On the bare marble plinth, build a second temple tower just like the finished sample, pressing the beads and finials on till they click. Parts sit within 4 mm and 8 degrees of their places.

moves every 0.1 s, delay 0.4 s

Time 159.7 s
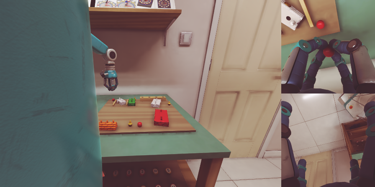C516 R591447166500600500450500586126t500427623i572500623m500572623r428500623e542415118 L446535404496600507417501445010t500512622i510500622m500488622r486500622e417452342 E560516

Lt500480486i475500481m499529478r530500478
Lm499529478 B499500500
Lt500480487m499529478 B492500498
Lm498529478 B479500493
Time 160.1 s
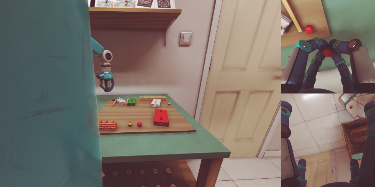C516 R591447166500600500450500586126t500427623i572500623m500572623r428500623e541415118 L444538404496600506416500445010t500512622i510500622m500488623r486500622e417452343 E560516

Lm498529478 B465500488
Li475500482m498529478 B453500484
Lm498529478 B446500480
Lm498529478 B442500478
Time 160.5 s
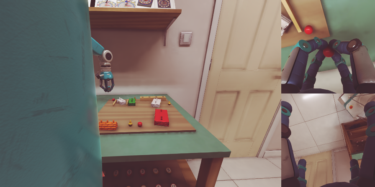C517 R591448166500600500450500586126t500427623i572500623m500572623r428500623e539415116 L444538404496600506416500445010t500511622i510500622m500488623r486500622e415452342 E559516

L501499500m498529478 B443500478
Lt499480487m498529478 B449500479
R500499500 Lt499480487m498529478 B459500481
L501500501t499480487m498529478 B473500485
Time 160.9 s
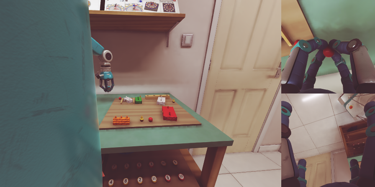C516 R591447166500600500450500586126t500427623i572500623m500572623r428500623e538415116 L444538404496600506416500445010t500511622i510500622m500488623r486500622e415452342 E560516

Lt499480487m497529478 B487500490
Lt499480487m497529478
Lt499480487m497529478
Lt499480487m497529478
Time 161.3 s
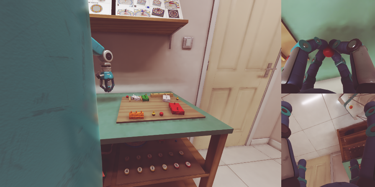C516 R591447166501600501450500586126t500427623i572500623m500572623r428500623e541415117 L444538404497600506416501445010t500511622i510500622m500488623r486500622e418452343 E560516

Lt499480487m497529478r530500477
Lt499480487m497529478
Lt499480487m497529478
Lt499480487m497529479r530500478
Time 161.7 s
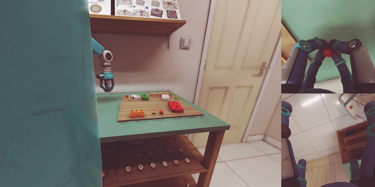C516 R591448166500600500450500586126t500427623i572500623m500572623r428500623e541415117 L444538404496600506416500445010t500511622i510500622m500488623r486500622e417452343 E559516

Lt499480487i475500483m497529478
Lt499480487m497529478
L500497500t499480487m497529478r530500477
L499489500t499480487m497529478
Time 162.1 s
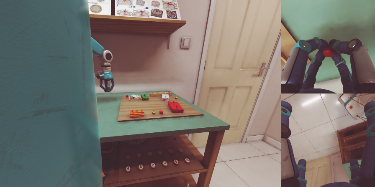C516 R591447166500600500450500586126t500427623i572500623m500572623r428500623e541415117 L444538404496600506416500445010t500511622i510500622m500488623r486500622e417452343 E559516

L495480500t499480487m496529478
L482473499t499480487m496529478
L468471498t499480486m496529478
L459473498t499480487m496529478
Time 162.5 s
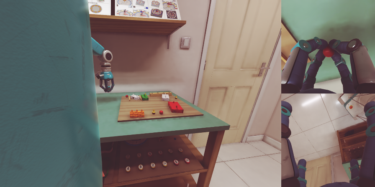C516 R591447166500600500450500586126t500427623i572500623m500572623r428500623e541415117 L444537404496600506416500445010t500511622i510500622m500488623r487500622e417452342 E560516

L454476498500501500500t499480487i475500483m496529478
L451479498t499480487m496529478
L450482497t499480487m496529478
L450484498500501500500t499480487m496529478
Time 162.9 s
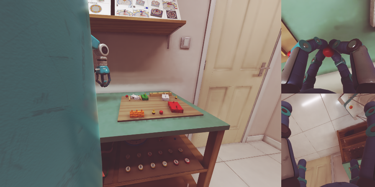C516 R591447166500600500450500586126t500427623i572500623m500572623r428500623e541415118 L434526404496600506417500445010t500511622i510500622m500488623r487500622e411447336 E560516

L449486498t499480487i476500483m496529478
L448489498t499480487m496529478
L448492498t499480487m496529478
L448495498500501499500t499480487m496529478
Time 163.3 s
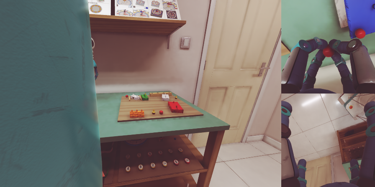C516 R591447166500600500450500586126t500427623i572500623m500572623r428500623e541415118 L413518403496600506416500446010t500511622i510500622m500488623r487500622e407444330 E560516

L448498498t499480487m496529478
L451501498t499480487m496529478
L456504498t499480487m496529478
L470509499t499480487m496529478e501521511
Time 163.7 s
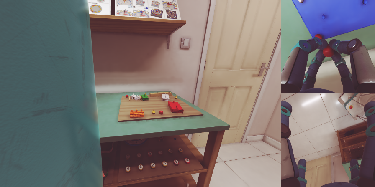C516 R591447166500600500450500586126t500427623i572500623m500572623r428500623e541415118 L391514402497600506416501447010t500511622i510500622m500488623r487500622e405446329 E560516

L485513501500501501500t499480487m496529478e500517505
L495510500t499480487m496529478e498510502
Lt499480487m496529478e499503501
Lt499480487m496529478
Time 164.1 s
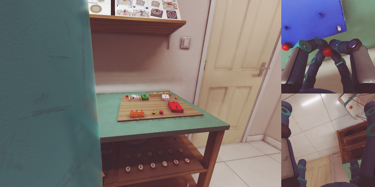C516 R591447166500600500450500586126t500427623i572500623m500572623r428500623e541415118 L371515400497600506415501447010t500511622i510500622m500488623r487500622e405454334 E560516

Lt499480487m496529478
Lt499480487m496529478
Lt499480487i476500484m496529478e497503499
Lt499480487m496529478e494507497
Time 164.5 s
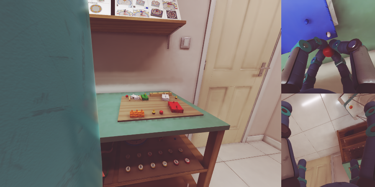C516 R591447166500600500450500586126t500427623i572500623m500572623r428500623e541415118 L369519400497600506415501448010t500511622i510500622m500488623r487500622e405457334 E560516

L500498501t499480487m496529478e494509496
Lt499480487m496529478e494511496
Lt499480487m495529478
Lt499480487m495529478e496509496
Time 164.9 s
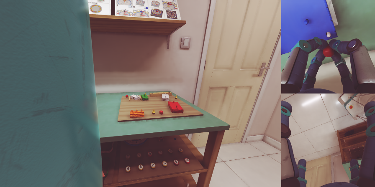C516 R591447166500600500450500586126t500427623i572500623m500572623r428500623e541415118 L369519400497600506415500448010t500511622i510500622m500488623r487500622e404458333 E560516

L500498500t499480487i477500484m495529478e496511497
Lt499480487m495529478e496513497
Lt499480487m495529478r530500477
L499499500t499480487m495529478
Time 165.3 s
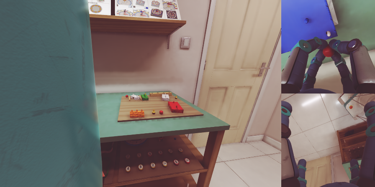C516 R591447166500600500450500586126t500427623i572500623m500572623r428500623e541415118 L369519400497600506415500448010t500511622i511500622m500488623r487500622e402462332 E560516

Lt499480487m495529478
Lt499480487m495529478
Lt499480487m495529478
L500500500t499480487m495529478
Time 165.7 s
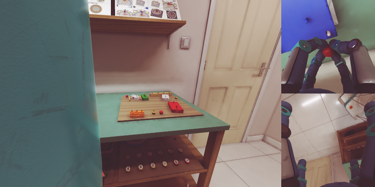C516 R591448166500600500450500586126t500427623i572500623m500572623r428500623e541415118 L369519400497600506415500447010t500511622i511500622m500488623r487500622e401465332 E560516

L500502500t499480487m495529478
L500504500t499480487m495529478
L500505500t499480487m495529478
L499504500t498480487m495529478
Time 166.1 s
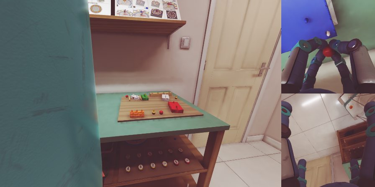C516 R591448166500600500450500586126t500427623i572500623m500572623r428500623e541415118 L369519400497600506415500447010t500511622i511500622m500488623r487500622e401465332 E560516

L499504500t498480487m495529478
L500504500t498480487m495530478
L500505500t498480487i477500485m495530478
L499505500t498480487m495530478
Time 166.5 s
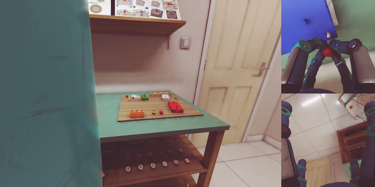C516 R591448166500600500450500586126t500427623i572500623m500572623r428500623e541415117 L369522401497600506415500447010t500511622i511500622m500488623r487500622e401466332 E560516

L499505500t498480487m495529478
L500504500501500500500t498480487m495529478
L500504500t498480487m495530478
L499504500t498480487m495530478
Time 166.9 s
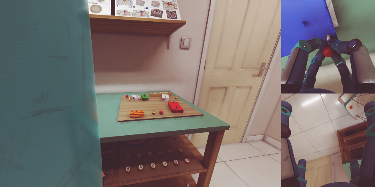C516 R591448166500600500450500586126t500427623i572500623m500572623r428500623e541415118 L368524401497600506415500447010t500511622i511500622m500488623r487500622e401468332 E560516

L499505500t498480487m495530478
L500505500t498480487m495530478
L500505500t498480487m495530478
L500505500t498480487i478500485m495530478
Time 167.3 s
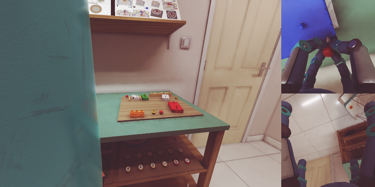C516 R591448166500600500450500586126t500427623i572500623m500572623r428500623e541415118 L368527401497600506415501447010t500511622i511500622m500488623r487500622e400469332 E560516

L500505500t498480487m495530478
L500507500t498480487m495530478
L499509500t498480487m495529478
L499511499t498481487m494529478
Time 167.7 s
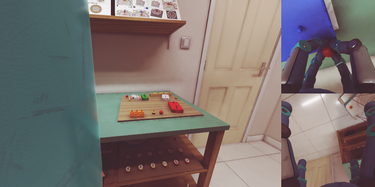C516 R591448166500600501450500586126t500427623i572500623m500572623r428500623e541415118 L368529401497600507415501448010t500511622i511500622m500488623r487500622e401470332 E560516

L498513499t500480487i473500480r529500480
L498500501
hold
L500497500t500488492i481500485m500520486r519500486
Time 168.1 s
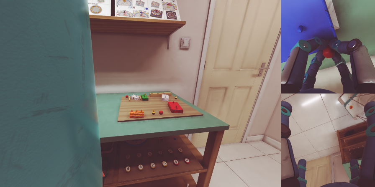C516 R591448166500600501450500586126t500427623i572500623m500572623r428500623e541415118 L369529401497600507415501448010t500511622i510500621m500488622r487500622e401470333 E560516

Li479500484m500521485r520500485
Lm500521484
hold
hold
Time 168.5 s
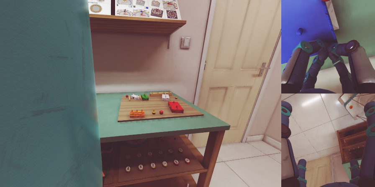C516 R591447166500600500450500586126t500427623i572500623m500572623r428500623e541415117 L368530401497600506415501448000t500505619i505500619m500495619r494500619e401470333 E560516

Lt500488492i479500483r521500484
L499499498
L498501498499500500500t500491493i482500486m500517487r517500487
L499503499t500494496i487500491m500512492r512500492
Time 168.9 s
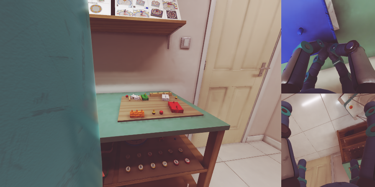C516 R591447166500600500450500586126t500427623i572500623m500572623r428500623e541415118 L368530401497600506415501448000t500505619i505500620m500495619r494500619e401471332 E560516

L500505500t500503504i501500503m500492504r493500504
L499507500t500506504
L499509500t500506503i503500502m500494503r494500503
L499510500t500500499i497500497m500506497r506500497
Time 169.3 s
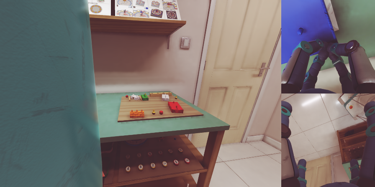C516 R591448166500600500450500586126t500427623i572500623m500572623r428500623e541415118 L368530401497600506415500448000t500505619i507500620m500495619r493500619e401471333 E560516

L499510500t500497498i498500498m499510495r510500495
L499512500t500495498i496500498m499511495r512500494
L499513501i492500496r510500495
L499501501t500495498i491500495m500510495r511500494
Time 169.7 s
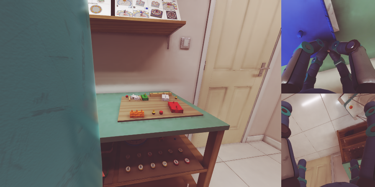C516 R591448166500600501450500586126t500427623i572500623m500572623r428500623e541415118 L368531401497600506415500448005t500509621i507500621m500490621r489500622e401472333 E560516

Lt500494498i490500495m500511495r512500494
L499502501t500493497i489500494m500513493r514500493
Lt500493496i488500493m500514492r515500492
Lt500492495i487500492m500515491r516500491
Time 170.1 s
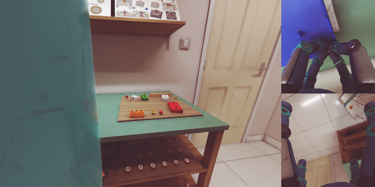C516 R591448166500600501450500586126t500427623i572500623m500572623r428500623e541415118 L368531401497600506415500448002t500508621i506500620m500492621r490500621e401472334 E559516

Lt500491495i485500491m500516490r517500490
Lt500490494i484500490m500517489r518500488
Lt500493496i489500493m500513493r513500492
L499502499t500498499i497500498m500504498r504500498
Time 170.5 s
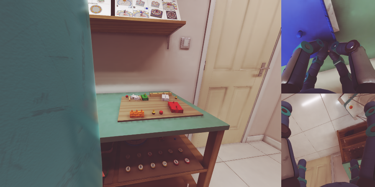C516 R591448166500600501450500586126t500427623i572500623m500572623r428500623e541415118 L368531401497600506415500448002t500507621i506500621m500492621r491500622e401472333 E560516

L499501499t500501500i501500500m500499500r499500500
Lt500503500i503500500m500497500r498500500
L500501500t500504500i504500500m500496500r497500500
L500499500t500504500i504500500m500496500r496500500
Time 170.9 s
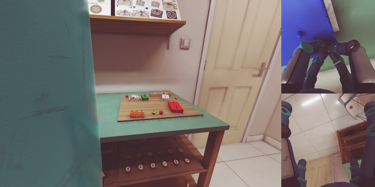C516 R591448166500600500450500586126t500427623i572500623m500572623r428500623e541415118 L368531401497600506415500448002t500507621i506500621m500492621r490500622e401471333 E560516

L500496500t500504500i504500500m500496500r496500500e499502500
Lt500503501i504500501m500497501e499503500
Lt500503501i505500501m500497501r497500501
Lt500503502i505500502m500497502
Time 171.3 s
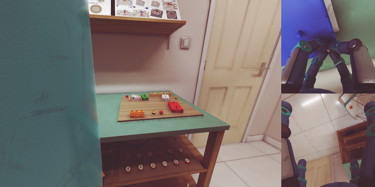C516 R591448166500600500450500586126t500427623i572500623m500572623r428500623e541415118 L368531401497600506415500447009t500511621i509500621m500489621r488500622e401471333 E560516

Lt500503501m500497501r498500501
Lt500498501i498500501m500502501r503500501
Lt500497501i497500501m500504501
Li496500501r504500501
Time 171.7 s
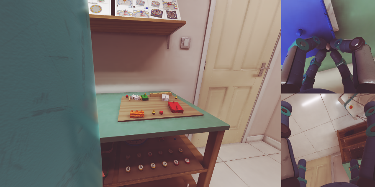C516 R591448166500600500450500586126t500427623i572500623m500572623r428500623e541415118 L368530400497600505415500447016t500515622i514500622m500485622r484500622e401472333 E560516

Lt500496500i495500500m500505500r505500500
Lt500495500i495500500m500506500r506500500
Lt500495500i494500500m500506500r506500500
Lt500495500i495500500m500506500r506500500
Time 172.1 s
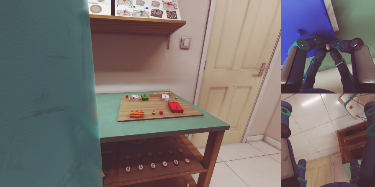C516 R591448166500600500450500586126t500427623i572500623m500572623r428500623e541415118 L368530401497600505415500447013t500513623i513500623m500487624r486500623e401472333 E560516

Lt500499499i499500499m500502499r503500499
Lt500491494i486500491m500515491r514500491
Lt500483488i475500482m500525481r525500481
Lt500479484i470500475m500531474r530500474
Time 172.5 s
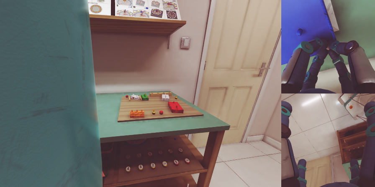C516 R591448166500600500450500586126t500427623i572500623m500572623r428500623e541415118 L368530401497600506415500447004t500509624i509500624m500491625r491500625e401472333 E560516

L500502500t500480486i471500476m500530475r529500476
L499506500t500486490i477500482m500523482r523500482
L499510500t500491495i481500487m500519487r519500487
L499512500t500495498i487500492m500513492r513500492
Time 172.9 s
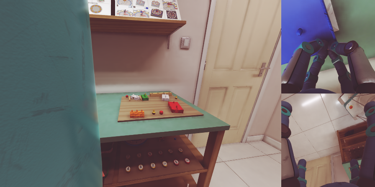C516 R591448166500600500450500586126t500427623i572500623m500572623r428500623e541415118 L368530401497600506415501448000t500505621i505500622m500495622r495500622e401472333 E560516

L499501501t500499500i493500496m500507496r508500496
L498500500t500499500i494500497m500506497r507500496
Lr508500496
hold
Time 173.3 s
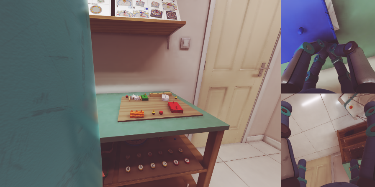C516 R591448166500600501450500586126t500427623i572500623m500572623r428500623e541415118 L368530401497600506415500448000t500504620i506500622m500496622r493500622e401472334 E560516

hold
hold
L499502500
L499502499
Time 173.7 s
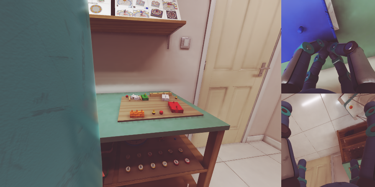C516 R591448166500600501450500586126t500427623i572500623m500572623r428500623e541415118 L368529401497600506415500448000t500505621i507500623m500496622r492500623e401472333 E560516

Le498509498
Re500501501 Le499515498
Re500499500 L499501500e500516500
L498501500500500500500e502513500
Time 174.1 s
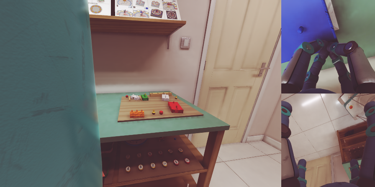C516 R591448166500600500450500586126t500427623i572500623m500572623r428500623e541415118 L368529401497600506415500448000t500505621i508500623m500496622r492500624e401472333 E560516

Le503513500
Le504513503
L499500500e505512502
Lt500503502i499500500m500498501r502500499e505511502
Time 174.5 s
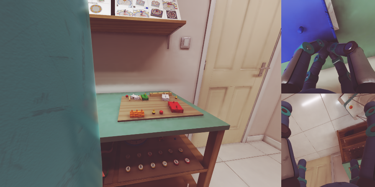C516 R591447166500600500450500586126t500427623i572500623m500572623r428500623e541415118 L368529401497600506415501448000t500505621i507500623m500496622r492500624e401477333 E560516

L499500500t500499502i495500500r505500500e506510503
L499500500t500507502i504500500m500492501r497500500e507509503
L499499500t500513501i511500499m500486501r490500499e505506502
Lt500514500i514500498m500488500e502502500
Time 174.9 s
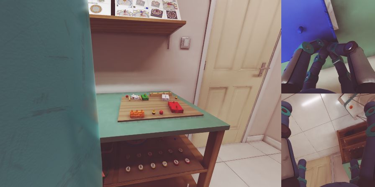C516 R591447166500600500450500586126t500427623i572500623m500572623r428500623e541415118 L368529401497600506415501448000t500506621i509500624m500495622r491500624e403481334 E560516

Re500497498 Lt500509500i510500499r491500499
Lt500503500m500496500
Li501500501
hold
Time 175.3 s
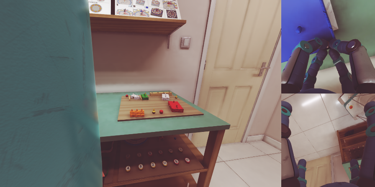C516 R591446166500600500450500586126t500427623i572500623m500572623r428500623e541415118 L368529401498600505415501448014t500514623i513500623m500487623r487500624e405483335 E560516

hold
L500498500501500500500
L500496500
L500493499
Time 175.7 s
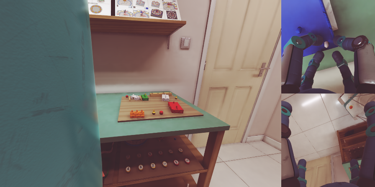C516 R591448166500600500450500586126t500427623i572500623m500572623r428500623e541415117 L368530401497600505415500448026t500520623i520500623m500481623r481500623e405483335 E560516

L500487500
L499483500499500500500
L499478500497500499500
L500477501496500498500
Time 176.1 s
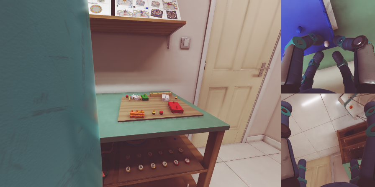C516 R591448166500600500450500586126t500427623i572500623m500572623r428500623e541415117 L368529401497600506415501448026t500520623i520500623m500481623r480500623e404484334 E560516

L501489500496500498500e525462522
L501503499e518480514
L499507498e506496505
Le501501501
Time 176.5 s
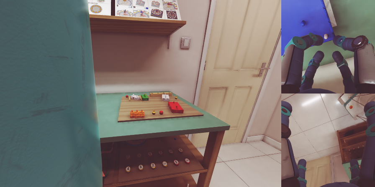C516 R591448166500600500450500586126t500427623i572500623m500572623r428500623e541415118 L368521401499600502415500448026t500520623i520500623m500481623r480500623e408474339 E560516

L500499500
hold
hold
hold
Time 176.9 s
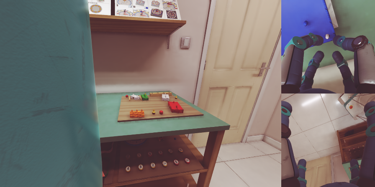C516 R591447166500600500450500586126t500427623i572500623m500572623r428500623e541415118 L368522400500600500415500448026t500520623i520500623m500481623r480500623e412468343 E560516

hold
L500498500e496505498
L500496503501499501500e496505497
L500491507503499502500e497502498
L501485512505498503500e497501498
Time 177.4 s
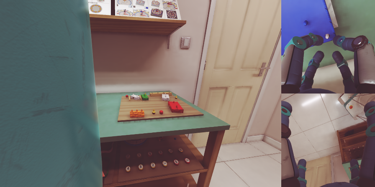C516 R591447166500600500450500586126t500427623i572500623m500572623r428500623e541415118 L368522400500600500415500448026t500520623i520500623m500481623r480500623e413468343 E560516

L504481517507498504500e495502496
L509478520508499504500e494501496
L516478521507500504500e494500494
L524481520506500503500e493499493
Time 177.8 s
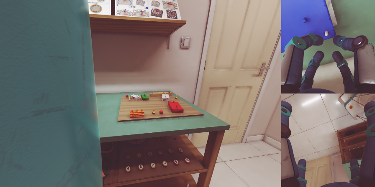C516 R591447166500600500450500586126t500427623i572500623m500572623r428500623e541415118 L368519402498600503415500447026t500520623i520500623m500481623r480500623e411469342 E560516

L533486517505501501500e491500492
L538495510502502499500e491499492
L542504503499503498500e491498492
L544511496496502497500e491496490
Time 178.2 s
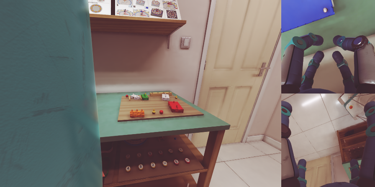C516 R591447166500600500450500586126t500427623i572500623m500572623r428500623e541415118 L373510411492599514416500445026t500520623i520500623m500481623r480500623e408469340 E560516

L541517488494501496500e491496491
L537519482492501495500e493496493
L530519480492500496500e494497494
L524516481492499497500e496497496
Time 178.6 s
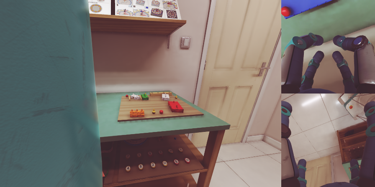C516 R591447166500600500450500586126t500427623i572500623m500572623r428500623e541415118 L390509415492598516415502448026t500520623i520500623m500481623r480500623e404468336 E560516

L516512484494499497500e497497498
L509507490496500498500
hold
hold
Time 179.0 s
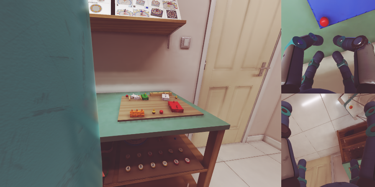C516 R591447166500600500450500586126t500427623i572500623m500572623r428500623e541415118 L404516409497600506415501448026t500520623i520500623m500481623r480500623e402467334 E560516

L500499500
hold
L501498500
L506494502
